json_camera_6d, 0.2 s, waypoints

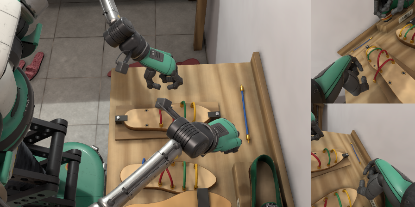R 141 104 899, 3 54 84, 80 -52 30, 8, tips 18 31 106, 18 63 108, 6 43 74, -10 40 66, -22 39 59. L 24 -42 1068, 7 64 77, -99 -2 11, 7, tips 18 -31 106, 18 -64 108, 6 -44 74, -10 -40 66, -22 -39 59. Base. Camera 1813, -3 -54 -84
{"right": {"position": [0.141, 0.104, 0.899], "rotation": [-0.599, -0.664, 0.447, 0.800, -0.519, 0.300], "gripper": 0.008, "thumb": [0.018, 0.031, 0.106], "index": [0.018, 0.063, 0.108], "middle": [0.006, 0.043, 0.074], "ring": [-0.010, 0.040, 0.066], "little": [-0.022, 0.039, 0.059]}, "left": {"position": [0.024, -0.042, 1.068], "rotation": [-0.087, 0.769, -0.633, -0.994, -0.022, 0.110], "gripper": 0.007, "thumb": [0.018, -0.031, 0.106], "index": [0.018, -0.064, 0.108], "middle": [0.006, -0.044, 0.074], "ring": [-0.010, -0.040, 0.066], "little": [-0.022, -0.039, 0.059]}, "base": [0.000, 0.000, 0.000]}

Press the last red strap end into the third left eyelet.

{"right": {"position": [0.141, 0.104, 0.899], "rotation": [-0.599, -0.664, 0.447, 0.800, -0.519, 0.300], "gripper": 0.008, "thumb": [0.017, 0.030, 0.106], "index": [0.018, 0.063, 0.108], "middle": [0.006, 0.043, 0.074], "ring": [-0.010, 0.040, 0.066], "little": [-0.021, 0.040, 0.059]}, "left": {"position": [0.009, -0.043, 1.076], "rotation": [0.019, 0.853, -0.522, -0.990, 0.087, 0.107], "gripper": 0.008, "thumb": [0.017, -0.031, 0.106], "index": [0.018, -0.064, 0.108], "middle": [0.006, -0.044, 0.074], "ring": [-0.010, -0.040, 0.066], "little": [-0.021, -0.039, 0.059]}, "base": [0.000, 0.000, 0.000]}
